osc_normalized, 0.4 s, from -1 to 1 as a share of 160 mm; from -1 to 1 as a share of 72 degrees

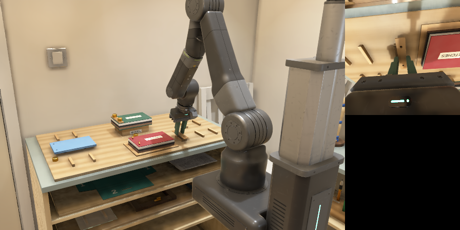R 521 -46 50, 27 0 -96, 0 100 0, 21. Base. Camera -579 654 550, 82 -49 -31, -51 -86 1

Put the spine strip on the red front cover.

[0.000, 0.420, 0.250, 0.000, 0.000, 0.000, 1.00, 0.000, 0.000, 0.000]
